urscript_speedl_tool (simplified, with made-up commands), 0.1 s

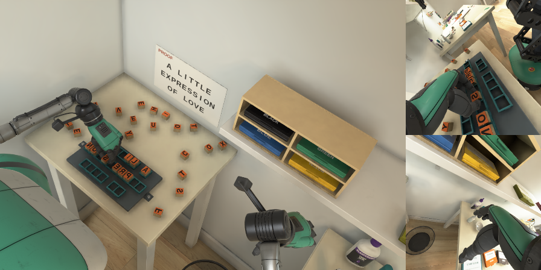R 277 787 354, 0 100 0, 88 0 47, 96, tips 15 -12 123, 21 106 124, 4 106 125, -13 107 122, -28 104 102. L -171 1025 704, 0 100 0, -80 0 59, 10, tips 15 -28 124, 16 -62 125, 7 -45 63, -10 -43 56, -22 -42 50. Base. Camera 1060, 10 77 63, 99 -13 0

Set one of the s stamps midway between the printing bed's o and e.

right: speedl(in_tool([0.000, 0.000, 0.000, 0.00, 0.00, 0.00]), a=5)
right: rq_move(0)
right: set_thumb([0.000, 0.000, 0.000])
right: set_index([0.000, 0.000, 0.000])
right: set_middle([0.000, 0.000, 0.000])
right: set_ring([0.000, 0.000, 0.000])
right: set_little([0.000, 0.000, 0.000])
left: speedl(in_tool([-0.001, 0.000, -0.029, 0.00, 0.00, 0.00]), a=5)
left: rq_move(220)
left: set_thumb([-0.002, 0.014, 0.002])
left: set_index([0.000, -0.022, 0.001])
left: set_middle([0.000, 0.000, 0.000])
left: set_ring([0.000, 0.000, 0.000])
left: set_little([0.000, 0.000, 0.000])
set_base([0.000, 0.000, 0.00])
